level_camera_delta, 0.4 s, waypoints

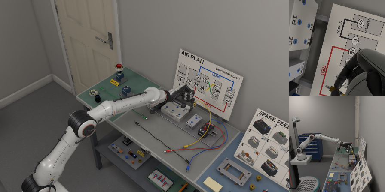R 273 1131 1194, 87 43 -23, 24 1 97, 0, tips 26 51 155, 26 77 157, 9 64 89, -14 62 79, -32 59 72. Base. Camera 1307, -1 66 75, 100 1 0

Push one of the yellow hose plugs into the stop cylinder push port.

R532565524500499493500t502513493i502488494m500500500r500500500l501500500 B500500500
